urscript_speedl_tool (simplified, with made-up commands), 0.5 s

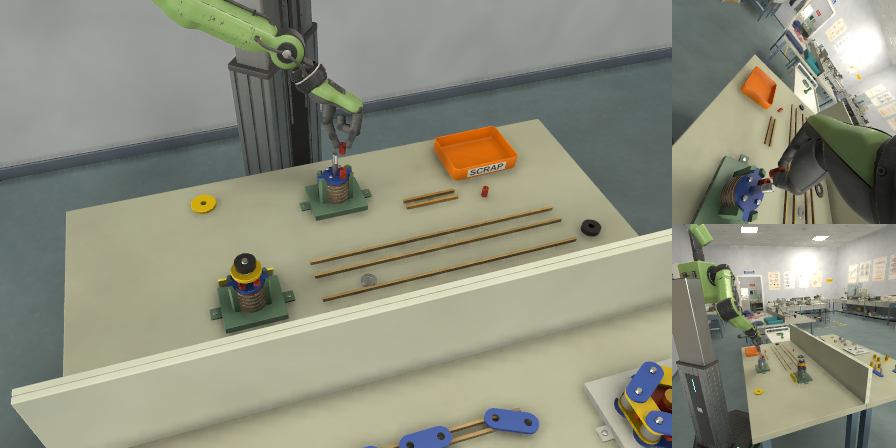R 6 794 994, 0 96 -27, 100 0 1, 3, tips 15 33 124, 16 57 126, 7 45 65, -10 42 58. Base. Camera 1749, -1 72 69, 100 1 0

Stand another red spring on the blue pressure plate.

speedl(in_tool([0.010, -0.013, -0.004, -0.02, 0.03, -0.03]), a=5)
rq_move(255)
set_thumb([0.000, 0.000, 0.000])
set_index([0.000, 0.000, 0.000])
set_middle([0.000, 0.000, 0.000])
set_ring([0.000, 0.000, 0.000])
set_base([0.000, 0.000, 0.000])
